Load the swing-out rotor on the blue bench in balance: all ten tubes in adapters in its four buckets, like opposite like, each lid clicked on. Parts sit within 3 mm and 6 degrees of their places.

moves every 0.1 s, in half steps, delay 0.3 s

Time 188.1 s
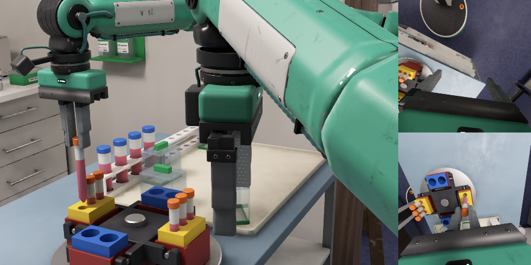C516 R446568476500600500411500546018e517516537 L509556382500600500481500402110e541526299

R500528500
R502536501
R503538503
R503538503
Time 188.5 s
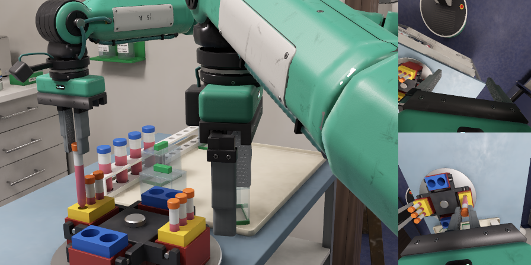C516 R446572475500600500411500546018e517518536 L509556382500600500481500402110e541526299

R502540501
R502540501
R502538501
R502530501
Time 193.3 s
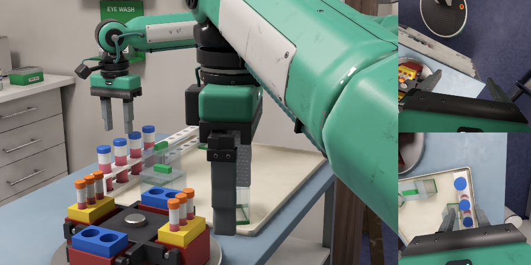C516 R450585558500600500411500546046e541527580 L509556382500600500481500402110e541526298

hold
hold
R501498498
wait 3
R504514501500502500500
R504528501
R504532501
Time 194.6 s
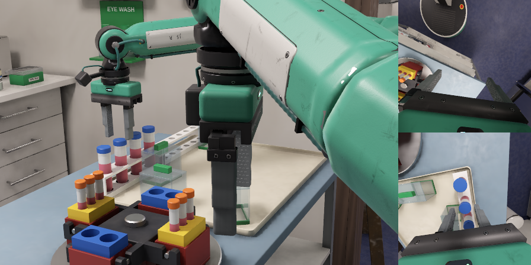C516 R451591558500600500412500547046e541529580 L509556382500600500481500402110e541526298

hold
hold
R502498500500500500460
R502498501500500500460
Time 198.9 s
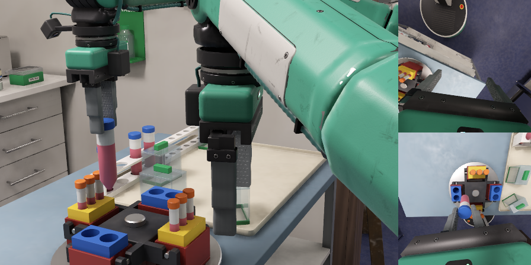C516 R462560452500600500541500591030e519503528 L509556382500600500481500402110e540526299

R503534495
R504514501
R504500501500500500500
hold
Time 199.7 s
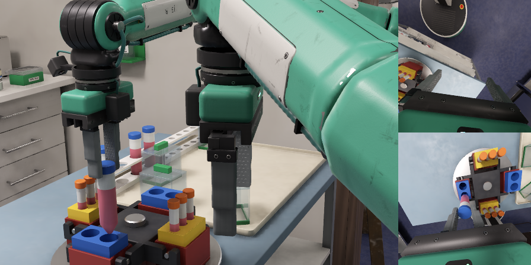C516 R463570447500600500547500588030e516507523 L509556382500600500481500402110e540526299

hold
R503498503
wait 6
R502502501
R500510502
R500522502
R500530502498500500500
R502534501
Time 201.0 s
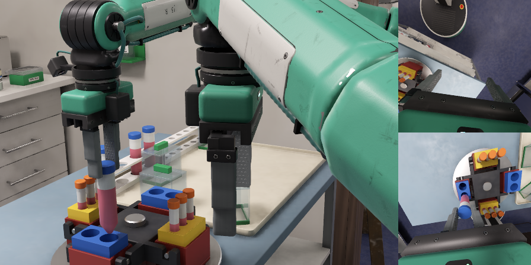C516 R463570447500600500547500588030e516508523 L509556382500600500481500402110e540526299

R502536501
R503538503
R502540501
R502538501
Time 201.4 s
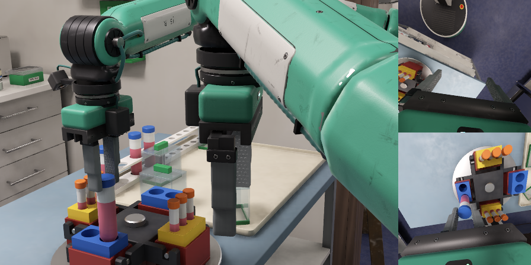C516 R462577447500600499547501588030e515512523 L508556382500600500481500402110e540526299

R502536501
R502530501
R502522501
hold
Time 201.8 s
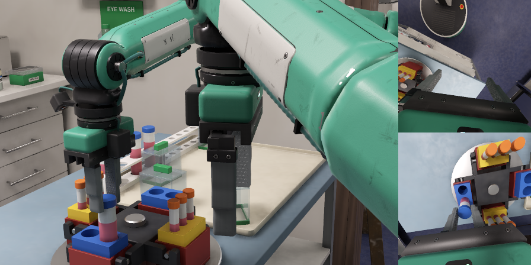C516 R462586447500600499547501588030e514516523 L509556382500600500481500402110e540526299

hold
R502502501
hold
R502498501
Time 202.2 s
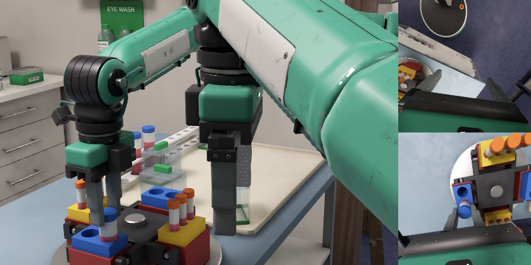C516 R462589447500600499547501588030e514518523 L509556382500600500481500402110e540526299

hold
hold
hold
R502498501500500500512
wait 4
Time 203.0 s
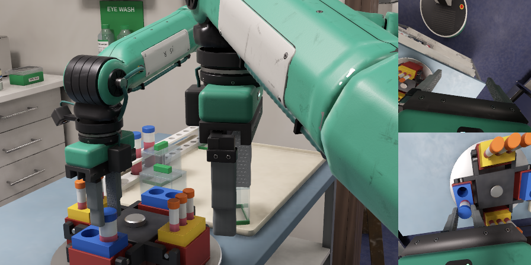C516 R462589447500600499547501588042e514518523 L509556382500600500481500402110e540526299

hold
hold
R502470510
R499444523
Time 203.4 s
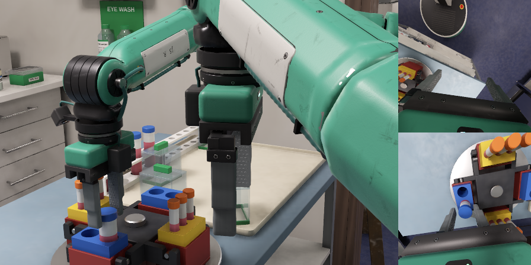C516 R462589447500600499547501588042e514518523 L509556382500600500481500402110e540526299

R492434553
R489444581
R484464603
R481486609500500500503
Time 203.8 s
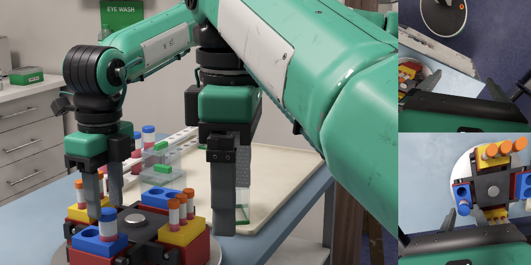C516 R462582450500600499547501588042e515513527 L508556382500600500481500402110e540526299

R480502614
R482506611
R482508611
R482508611
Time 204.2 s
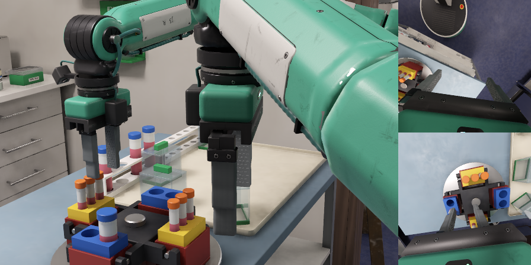C516 R458576471500600499547501588045e520512543 L509556382500600500481500402110e540526299

R482508613502500500500
R482508613
R482508611
R482508611e519512537
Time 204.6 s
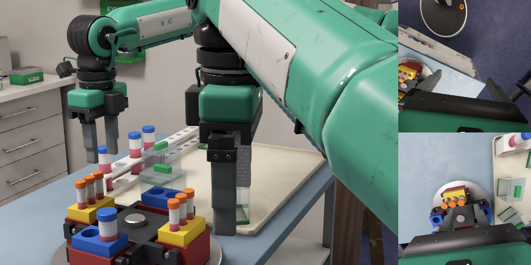C516 R453578494500600499547501588045e525515555 L509556382500600500481500402110e541526298

R482510611e518508531
R482508611
R482508611
R483510607
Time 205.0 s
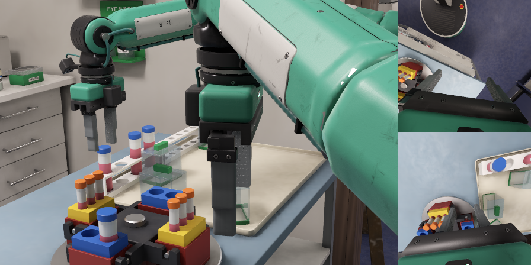C516 R449580517500600500547500588045e530517564 L509556382500600500481500402110e541526298

R487514583500498500500
R493518557
R499514529
R501506512
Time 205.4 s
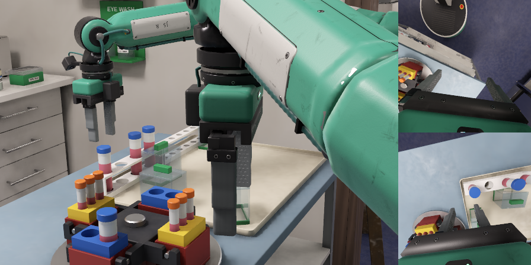C516 R444583539500600500547500588045e533520569 L509556382500600500481500402110e541526298

hold
hold
hold
hold
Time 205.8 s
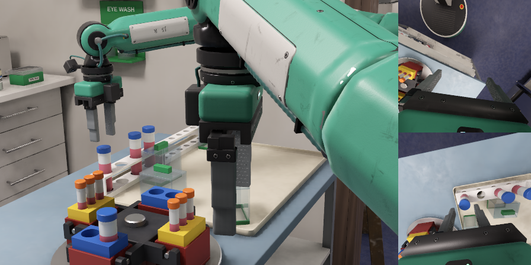C516 R444585545500600500546500589045e533521570 L509556382500600500481500402110e541526298

hold
hold
hold
R502498500
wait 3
R504514499
R504528499
R504532501
R502526501
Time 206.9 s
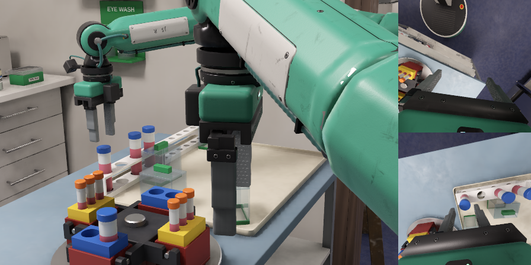C516 R443586545500600500546500589045e533522570 L509556382500600500481500402110e541526298

R502522501
R502520501
R504512499
hold
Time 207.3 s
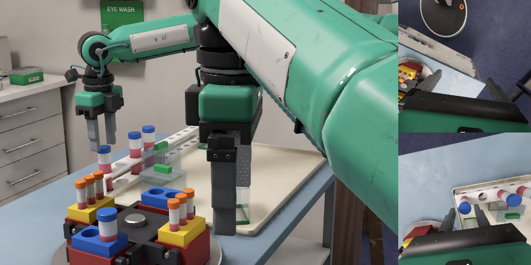C516 R444592545500600500547500589045e532525570 L509556382500600500481500402110e541526298

hold
R502498501500502500460
R502498501500502500460
R502498501500500500460
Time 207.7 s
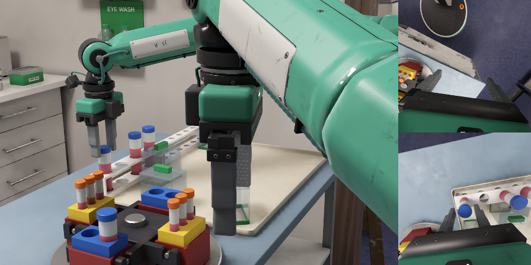C516 R444594545500600500546500589045e532526570 L509556382500600500481500402110e541526298

hold
hold
hold
R502468501
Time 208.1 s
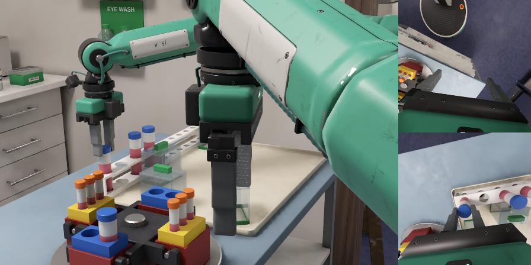C516 R444594545500600500547500588030e532526570 L509556382500600500481500402110e541526298

R502434500
R502404500
R505392497
R504388485
R506396466
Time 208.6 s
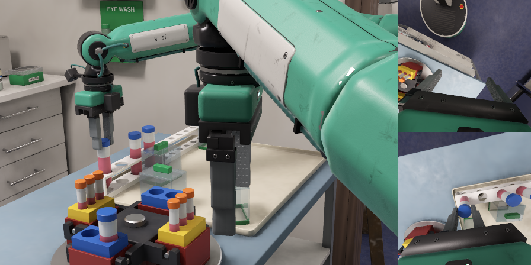C516 R443586545500600500547500588030e533521570 L508556382500600500481500402110e541526298

R508412440e490454467
R511430419
R513450402
R515468393
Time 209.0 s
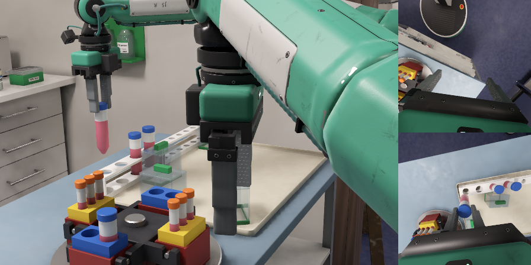C516 R444564540500600500547500588030e533511566 L509556382500600500481500402110e541526298

R517484391
R516490389
R515496390
R515498390
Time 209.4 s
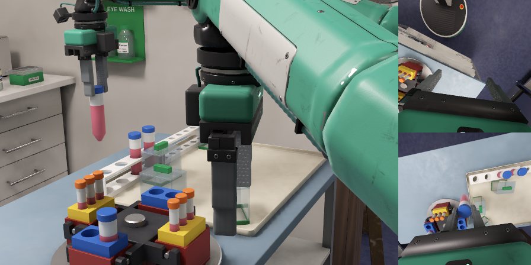C516 R447555519500600500547500588030e530505558 L509556382500600500481500402110e541526298

R516500389
R516498389e476490436
R517498391
R517498391
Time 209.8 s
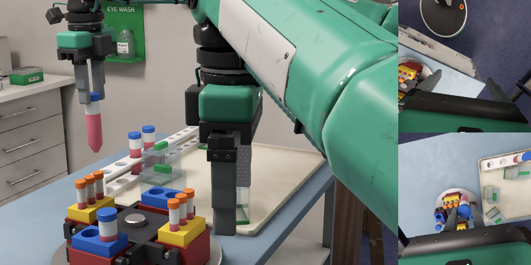C516 R449555496500600500547500588030e525504548 L509556382500600500481500402110e541526298

R517506391
R515514393
R513536402500502502500
R513554417
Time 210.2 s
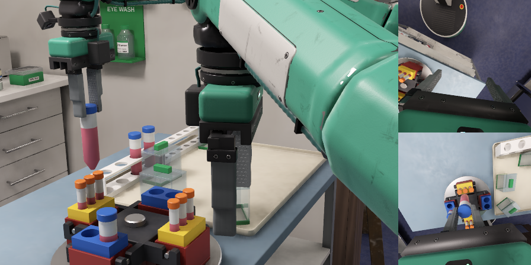C516 R452555472500600500547500588030e520502533 L509556382500600500481500402110e541526299

R510560448
R507552478
R505532495
R504512499
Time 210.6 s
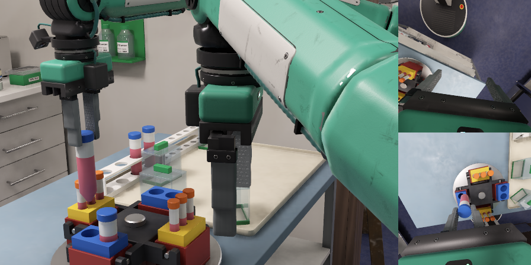C516 R454564453500600501548499588030e516507521 L509556382500600500481500402110e540526299

hold
R502498501
hold
hold
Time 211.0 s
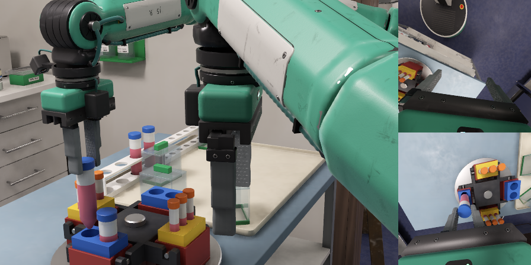C516 R455570451500600500548500588030e516509521 L509556382500600500481500402110e540526299

hold
hold
hold
R503498503
hold
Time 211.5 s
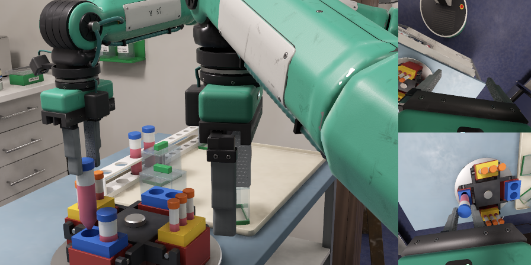C516 R455570451500600500548500588030e516509521 L509556382500600500481500402110e540526299

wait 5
R504504501
R504512501498500499500
R505522503
R503530503
R502536501
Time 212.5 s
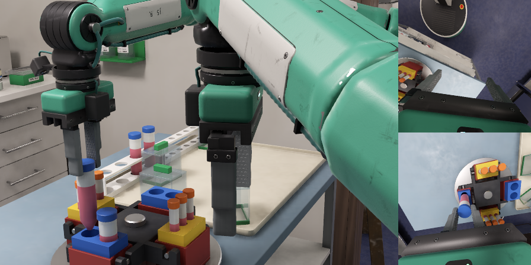C516 R455571451500600500548500588030e515510522 L509556382500600500481500402110e540526299

R502538501
R502536501
R502536501
R502536501
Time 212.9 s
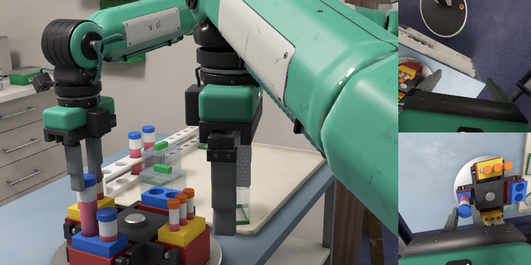C516 R455580451501600500548500588030e514514522 L509556382500600500481500402110e540526299

R502536501
R502528501
R504520501
R504508501
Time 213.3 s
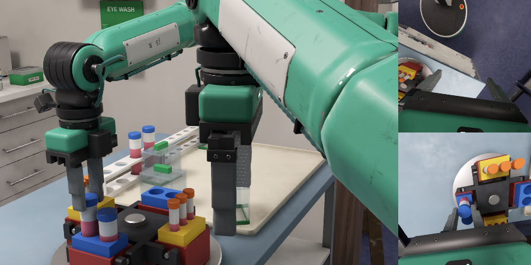C516 R455587451501600499548500588030e514518522 L509556382500600500481500402110e540526299

hold
R502502501
hold
R502498501
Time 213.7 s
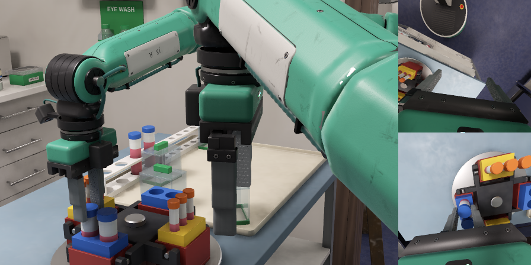C516 R455589451500600500548500588030e513519522 L509556382500600500481500402110e540526299

hold
hold
hold
hold
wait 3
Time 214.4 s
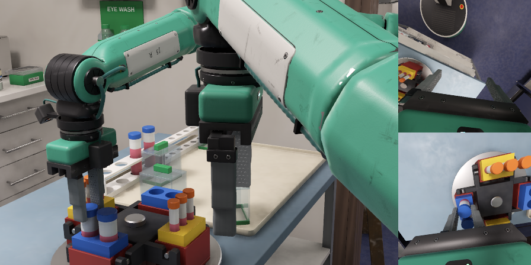C516 R455589451501600499548500588030e513519522 L509556382500600500481500402110e540526299

R502498501500500500512
hold
hold
hold
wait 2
